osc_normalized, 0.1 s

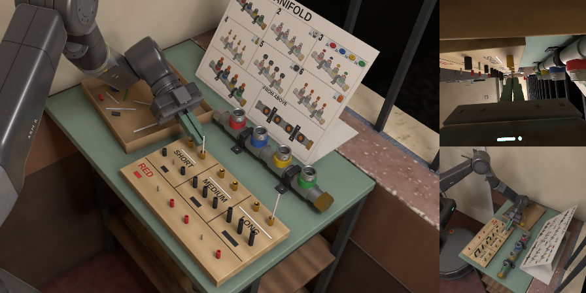R 620 -81 76, -35 -83 -44, 92 -38 0, 3. Base. Camera -67 -443 855, 63 29 -72, 47 -88 7

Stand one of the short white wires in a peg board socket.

[-0.001, 0.002, -0.030, 0.000, 0.000, 0.000, 1.00, 0.000, 0.000, 0.000]
